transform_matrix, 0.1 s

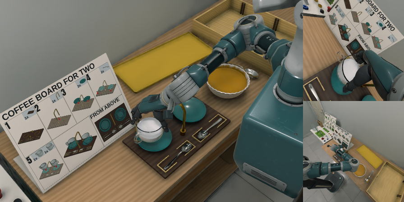R 454 -40 113, -1 2 -100, 96 28 0, 96, tips 15 -12 123, 21 108 124, 4 97 126, -13 94 122, -28 94 107. Base. Camera -22 625 1090, 40 -56 -72, -82 -57 -1
matrix: -0.276 0.961 -0.006 0.454 0.961 0.276 0.019 -0.040 0.020 -0.001 -1.000 0.113; gripper: 0.096; thumb: 0.015 -0.012 0.123; index: 0.021 0.108 0.124; middle: 0.004 0.097 0.126; ring: -0.013 0.094 0.122; little: -0.028 0.094 0.107
base: 0.000 0.000 0.000

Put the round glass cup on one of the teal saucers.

matrix: -0.182 0.983 -0.008 0.451 0.983 0.182 0.008 -0.051 0.010 -0.007 -1.000 0.103; gripper: 0.084; thumb: 0.017 0.016 0.128; index: 0.020 0.091 0.128; middle: 0.005 0.088 0.125; little: -0.028 0.095 0.108
